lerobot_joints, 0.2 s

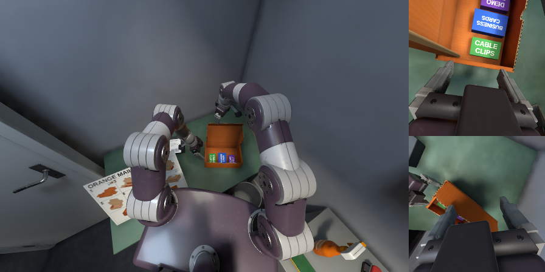R joints -24 39 12 70 -6 44 -37, 574 26 1097, 28 5 -96, 87 -43 23, 93. L joints 4 37 54 71 65 31 -145, 446 114 865, 9 -47 -88, -98 -18 0, 94. Torso joints 798. Base. Head 12 54. Camera 10 15 1664, 57 12 -81, 20 -98 0
{"right_j1.pos": -24.2, "right_j2.pos": 38.9, "right_j3.pos": 12.0, "right_j4.pos": 69.6, "right_j5.pos": -5.6, "right_j6.pos": 43.7, "right_j7.pos": -37.0, "right_grip.pos": 99, "left_j1.pos": 4.5, "left_j2.pos": 37.4, "left_j3.pos": 54.0, "left_j4.pos": 71.2, "left_j5.pos": 65.3, "left_j6.pos": 31.2, "left_j7.pos": -145.1, "left_grip.pos": 100, "t1.pos": 798.5, "forward.pos": 0.0, "left.pos": 0.0, "turn_left.pos": 0.0, "pan.pos": 11.6, "tilt.pos": 54.4}

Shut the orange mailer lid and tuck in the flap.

{"right_j1.pos": -24.2, "right_j2.pos": 39.3, "right_j3.pos": 12.0, "right_j4.pos": 69.3, "right_j5.pos": -6.0, "right_j6.pos": 43.5, "right_j7.pos": -36.7, "right_grip.pos": 100, "left_j1.pos": 3.6, "left_j2.pos": 38.2, "left_j3.pos": 54.8, "left_j4.pos": 70.3, "left_j5.pos": 66.3, "left_j6.pos": 29.4, "left_j7.pos": -145.7, "left_grip.pos": 100, "t1.pos": 797.4, "forward.pos": 0.0, "left.pos": 0.1, "turn_left.pos": 0.0, "pan.pos": 11.5, "tilt.pos": 54.4}
